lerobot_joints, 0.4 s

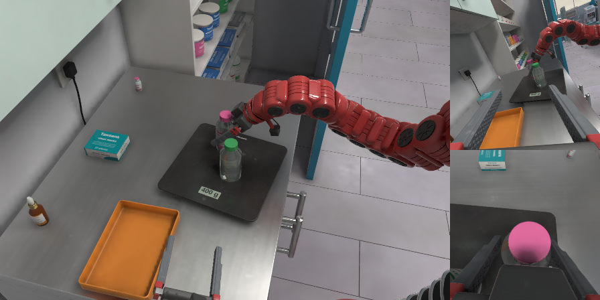R joints -2 9 23 28 37 -31 23, 701 -268 80, 65 -11 -75, -17 -99 0, 80. L joints 69 31 -23 -6 -99 34 -130, 631 196 221, 17 -98 -11, -95 -14 -27, 80. Torso joints 707. Camera 483 536 863, 17 -67 -72, -97 -25 0
{"right_j1.pos": -2.2, "right_j2.pos": 9.2, "right_j3.pos": 22.8, "right_j4.pos": 27.6, "right_j5.pos": 36.8, "right_j6.pos": -31.1, "right_j7.pos": 23.1, "right_grip.pos": 100, "left_j1.pos": 69.4, "left_j2.pos": 31.1, "left_j3.pos": -23.0, "left_j4.pos": -6.2, "left_j5.pos": -99.1, "left_j6.pos": 33.5, "left_j7.pos": -130.2, "left_grip.pos": 100, "t1.pos": 707.5}

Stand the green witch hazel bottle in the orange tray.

{"right_j1.pos": 3.6, "right_j2.pos": 10.0, "right_j3.pos": 21.7, "right_j4.pos": 30.6, "right_j5.pos": 40.0, "right_j6.pos": -34.7, "right_j7.pos": 25.7, "right_grip.pos": 100, "left_j1.pos": 69.4, "left_j2.pos": 31.1, "left_j3.pos": -23.0, "left_j4.pos": -6.2, "left_j5.pos": -99.2, "left_j6.pos": 33.5, "left_j7.pos": -130.2, "left_grip.pos": 100, "t1.pos": 708.1}
